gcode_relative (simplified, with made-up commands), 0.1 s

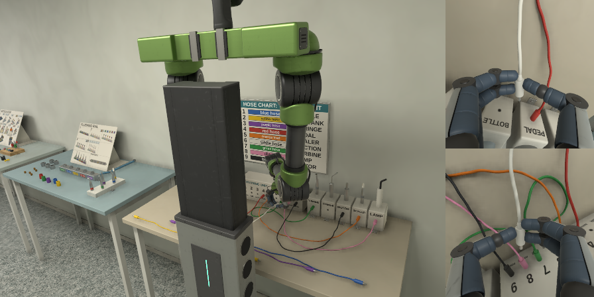R 389 10 69, 3 26 -97, 30 92 26, 7, tips 0 -12 128, 12 10 131, -12 13 131. L 397 428 69, 0 1 -100, -31 95 1, 7, tips 0 12 129, 12 -11 130, -12 -12 131. Base. Camera -837 -573 866, 77 54 -33, 55 -83 -8

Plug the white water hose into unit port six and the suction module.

T1 G91 G1 X4.7 Y6.3 Z-0.4 A-1.2 B0.9 C3.4 S0.0
T2 G91 G1 X3.2 Y-13.6 Z0.1 A0.0 B-0.2 C-3.4 S0.0
